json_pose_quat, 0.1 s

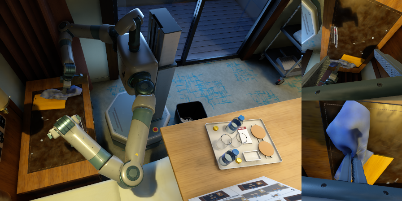R 525 -210 530, 37 -6 -93, 17 99 0, 4. L 523 229 782, 17 -48 -86, 94 35 0, 128. Base. Camera 345 797 1769, -28 -49 -83, -92 37 9
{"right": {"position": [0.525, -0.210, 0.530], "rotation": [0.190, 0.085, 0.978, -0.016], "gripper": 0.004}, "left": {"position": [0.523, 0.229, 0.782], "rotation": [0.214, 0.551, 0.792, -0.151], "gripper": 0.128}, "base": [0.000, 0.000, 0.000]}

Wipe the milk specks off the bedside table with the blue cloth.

{"right": {"position": [0.522, -0.210, 0.525], "rotation": [0.183, 0.086, 0.979, -0.017], "gripper": 0.001}, "left": {"position": [0.523, 0.229, 0.781]}}
